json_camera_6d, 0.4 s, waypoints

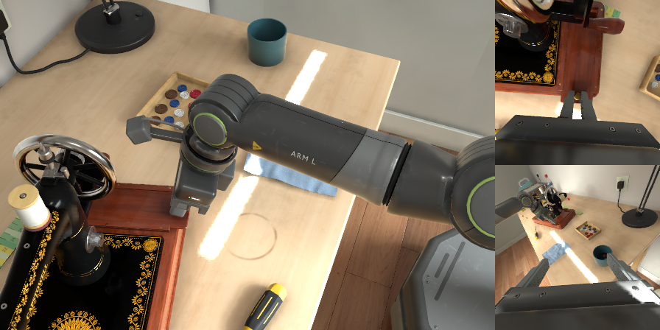R 182 -389 872, -66 75 3, -54 -50 68, 110. L -97 54 726, -35 54 76, 7 -79 60, 12. Camera 1419, 0 -63 -78
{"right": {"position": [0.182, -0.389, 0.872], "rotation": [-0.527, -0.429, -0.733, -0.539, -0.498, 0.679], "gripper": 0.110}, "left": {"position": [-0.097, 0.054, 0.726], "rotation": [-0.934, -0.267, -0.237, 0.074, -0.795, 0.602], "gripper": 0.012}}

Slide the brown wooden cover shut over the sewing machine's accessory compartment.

{"right": {"position": [0.182, -0.389, 0.872], "rotation": [-0.526, -0.430, -0.734, -0.539, -0.498, 0.679], "gripper": 0.110}, "left": {"position": [-0.124, 0.054, 0.728], "rotation": [-0.935, -0.270, -0.231, 0.078, -0.790, 0.608], "gripper": 0.000}}
